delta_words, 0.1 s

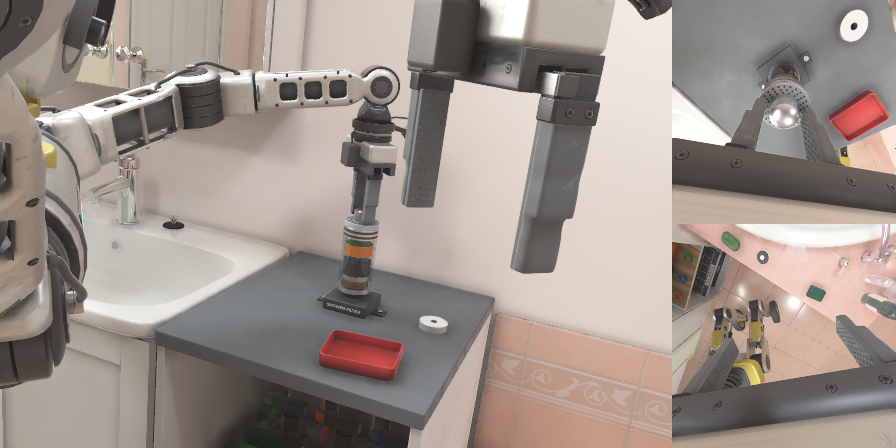R 86 89 368, 0 100 0, 36 0 -93, 110. L 75 279 1091, 0 100 0, 34 0 -94, 41. Base. Camera 453, 3 27 96, 99 -11 0

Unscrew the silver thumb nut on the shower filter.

L right 0 close 40 B500500500
